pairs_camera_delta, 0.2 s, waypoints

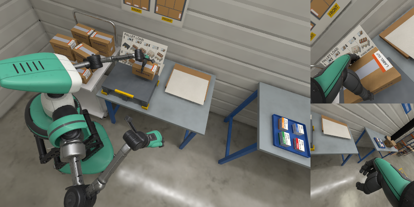R -19 191 815, -11 50 86, 90 -32 31, 30, tips 15 24 125, 21 70 125, 4 70 125, -12 70 122, -28 72 109. L -83 -302 1299, -11 50 86, -35 79 -51, 96, tips 15 14 122, 21 -113 120, 4 -112 124, -12 -111 120, -28 -104 102. Base. Camera 1160, 11 -51 -85

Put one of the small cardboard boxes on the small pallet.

R: position x=-1 y=+0 z=-1 rotation rx=+0.1 ry=+0.0 rz=+0.0 grip=+1 thumb thumb_x=+0 thumb_y=+0 thumb_z=+1 index index_x=+0 index_y=+0 index_z=+0 middle middle_x=+0 middle_y=-1 middle_z=+0 ring ring_x=+0 ring_y=+0 ring_z=+0 little little_x=+0 little_y=+0 little_z=+0 | L: position x=+9 y=+3 z=+0 rotation rx=-0.3 ry=+0.4 rz=-0.6 thumb thumb_x=-6 thumb_y=-17 thumb_z=+2 index index_x=-1 index_y=+15 index_z=+5 middle middle_x=+1 middle_y=+13 middle_z=+2 ring ring_x=+1 ring_y=+10 ring_z=+3 little little_x=+0 little_y=+0 little_z=+0 | base forward=+0 left=+0 turn_left=+0.0
